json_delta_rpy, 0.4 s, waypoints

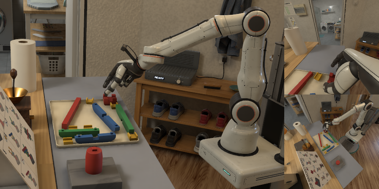R 516 -387 77, 58 -16 -80, -27 -96 -1, 45, tips 21 20 177, 21 112 178, 9 62 106, -14 57 94, -30 55 85. Base. Camera 1127 1222 709, -41 -84 -35, -91 41 7

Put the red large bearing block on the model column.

{"arm": {"position": {"x": 0.4, "y": 4.9, "z": -6.5}, "rotation": {"roll": 0.1, "pitch": 0.1, "yaw": 0.0}, "grip": 0.34, "thumb": {"thumb_x": -0.7, "thumb_y": -0.5, "thumb_z": 0.0}, "index": {"index_x": 0.0, "index_y": -0.3, "index_z": 0.0}, "middle": {"middle_x": 0.0, "middle_y": -0.7, "middle_z": -0.5}, "ring": {"ring_x": -0.1, "ring_y": 0.1, "ring_z": 0.0}, "little": {"little_x": 0.4, "little_y": 0.0, "little_z": -0.2}}, "base": {"forward": -0.1, "left": -0.2, "turn_left": 0.0}}
